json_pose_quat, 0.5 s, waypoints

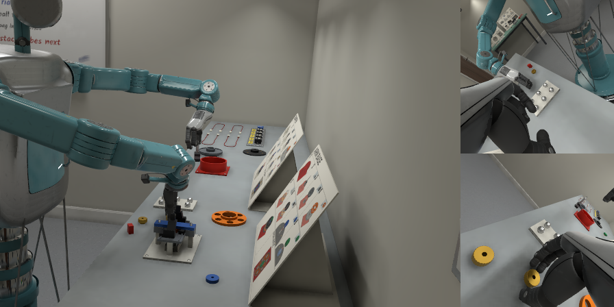R 464 86 16, -1 0 -100, -20 98 0, 36, tips 15 21 125, 24 72 125, 6 73 125. L 469 397 146, 0 0 -100, 18 98 0, 20, tips 17 -22 106, 17 -72 107, 6 -43 74. Base. Camera 733 -1152 533, -8 97 -24, 99 10 7
{"right": {"position": [0.464, 0.086, 0.016], "rotation": [0.004, 0.102, -0.995, 0.002], "gripper": 0.036, "thumb": [0.015, 0.021, 0.125], "index": [0.024, 0.072, 0.125], "middle": [0.006, 0.073, 0.125]}, "left": {"position": [0.469, 0.397, 0.146], "rotation": [0.002, -0.089, -0.996, 0.000], "gripper": 0.020, "thumb": [0.017, -0.022, 0.106], "index": [0.017, -0.072, 0.107], "middle": [0.006, -0.043, 0.074]}, "base": [0.000, 0.000, 0.000]}

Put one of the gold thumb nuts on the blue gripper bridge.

{"right": {"rotation": [0.003, 0.102, -0.995, 0.002], "gripper": 0.021, "thumb": [0.015, 0.029, 0.125], "index": [0.024, 0.062, 0.125], "middle": [0.006, 0.064, 0.125]}, "left": {"index": [0.016, -0.072, 0.107]}}
